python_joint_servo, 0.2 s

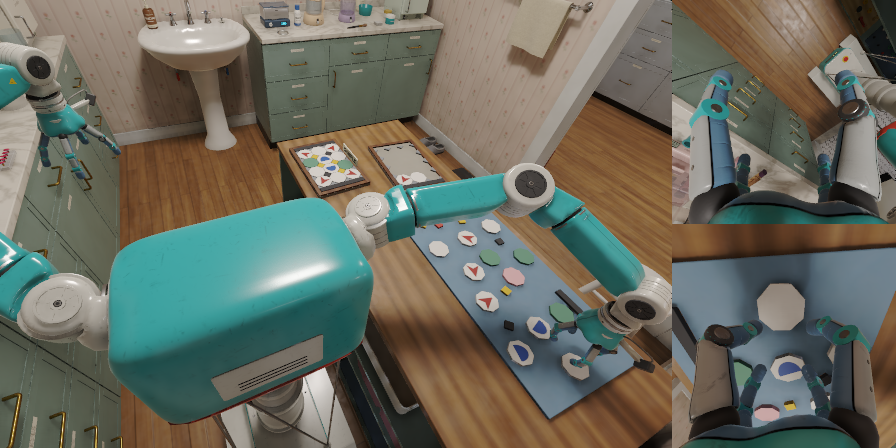R joints 94 122 113 70 63 73 -26, -302 -657 63, 1 1 -100, 75 66 1, 65, tips 0 -39 123, 40 0 123, 0 40 123, -40 0 123. L joints 119 66 -92 83 -61 97 -50, 498 282 274, 0 0 -100, 0 -100 0, 126, tips 0 73 123, 73 0 123, 0 -73 123, -73 0 123. Torso joints 339. Base. Camera -327 10 768, 60 -32 -74, -41 -91 6
right.servo_j([1.637, 2.123, 1.970, 1.216, 1.105, 1.271, -0.461])
right.gripper.move(0.065)
right.move_thumb(0.000, -0.039, 0.123)
right.move_index(0.040, 0.000, 0.123)
right.move_middle(0.000, 0.040, 0.123)
right.move_ring(-0.040, 0.000, 0.123)
left.servo_j([2.079, 1.151, -1.614, 1.447, -1.071, 1.701, -0.864])
left.gripper.move(0.126)
left.move_thumb(0.000, 0.073, 0.123)
left.move_index(0.073, 0.000, 0.123)
left.move_middle(0.000, -0.073, 0.123)
left.move_ring(-0.073, 0.000, 0.123)
torso.move(0.339)
base.move(0.000, 0.000, 0.000)

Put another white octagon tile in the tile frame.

right.servo_j([1.682, 2.222, 1.970, 1.101, 1.056, 1.248, -0.432])
right.gripper.move(0.066)
